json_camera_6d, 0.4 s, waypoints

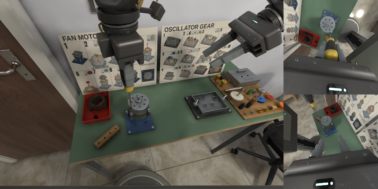R 199 -105 341, -71 45 54, 0 -77 64, 46. L -38 -44 308, 0 64 77, 38 71 -59, 29. Base. Head 0 50. Camera 510, 0 -64 -77
{"right": {"position": [0.199, -0.105, 0.341], "rotation": [-0.709, -0.451, -0.542, -0.001, -0.768, 0.641], "gripper": 0.046}, "left": {"position": [-0.038, -0.044, 0.308], "rotation": [0.924, -0.296, 0.244, 0.384, 0.711, -0.589], "gripper": 0.029}, "base": [0.000, 0.000, 0.000], "head": [-0.001, 0.873]}

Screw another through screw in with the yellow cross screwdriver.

{"right": {"position": [0.199, -0.105, 0.341], "rotation": [-0.709, -0.451, -0.542, 0.000, -0.768, 0.640], "gripper": 0.046}, "left": {"position": [-0.041, -0.062, 0.311], "rotation": [0.230, -0.747, 0.624, 0.973, 0.179, -0.145], "gripper": 0.000}, "base": [0.000, 0.000, -0.001], "head": [0.000, 0.866]}
